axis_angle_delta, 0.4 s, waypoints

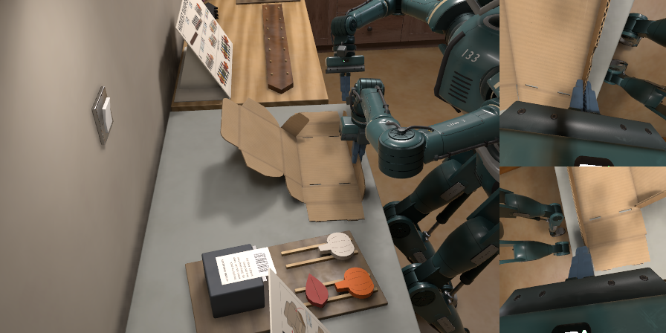R 355 -209 85, -1 50 -87, 100 0 -1, 0. L 358 45 47, 6 0 -100, -100 0 -6, 3. Base. Camera 606 1173 927, 3 -78 -62, -100 0 -5

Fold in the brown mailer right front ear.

right position: -1.3 2.1 -3.3; rotation: -0.22 0.81 0.54 0.3; gripper: 0.0
left position: 0.0 0.0 -0.2; rotation: -0.41 0.65 -0.64 0.3; gripper: 0.0
base: 0.0 0.0 0.0
